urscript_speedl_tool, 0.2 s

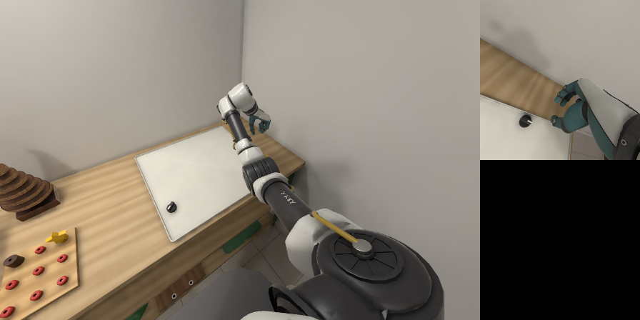R 98 446 652, 1 100 0, 87 0 49, 27, tips 14 26 124, 23 67 125, 6 68 126, -10 40 66, -21 39 60. Base. Head -36 41. Camera 611, 2 70 71, 100 -3 0

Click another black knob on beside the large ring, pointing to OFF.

speedl(in_tool([0.027, -0.027, 0.064, 0.00, 0.00, 0.00]), a=5)
rq_move(184)
set_thumb([0.000, 0.000, 0.000])
set_index([0.000, 0.000, 0.000])
set_middle([0.000, 0.000, 0.000])
set_ring([0.000, 0.000, 0.000])
set_little([0.000, 0.000, 0.000])
set_base([0.000, 0.003, 0.00])
set_head([0.00, 0.00])
